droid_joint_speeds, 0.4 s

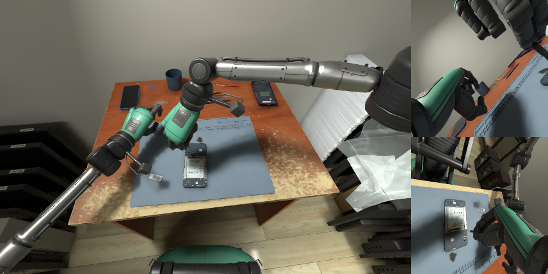R joints 96 20 -99 90 112 -64 -84, 437 61 845, 25 4 -97, -77 62 -17, 0, tips 15 36 125, 21 47 122, 4 52 123, -9 33 67, -19 34 62. L joints 4 39 -20 110 -20 -3 45, 555 162 822, 74 -24 -63, -53 37 -76, 11, tips 17 -29 106, 18 -65 108, 7 -44 74, -10 -40 66, -21 -39 60. Torso joints 216. Base. Head 0 44. Camera 149 0 1257, 60 0 -80, 0 -100 0

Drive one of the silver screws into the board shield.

[0.07, 0.09, -0.11, 0.20, -0.20, 0.33, 0.72, 1.00, 0.000, 0.000, 0.000, 0.000, 0.000, 0.000, 0.000, 0.000, 0.000, 0.000, 0.000, 0.000, 0.000, 0.000, 0.000, -0.01, -0.02, 0.00, -0.02, -0.01, 0.02, -0.01, 0.88, 0.000, 0.000, 0.000, 0.000, 0.000, 0.000, 0.000, 0.000, 0.000, 0.000, 0.000, 0.000, 0.000, 0.000, 0.000, 0.005, 0.000, 0.000, 0.000, 0.00, 0.00]
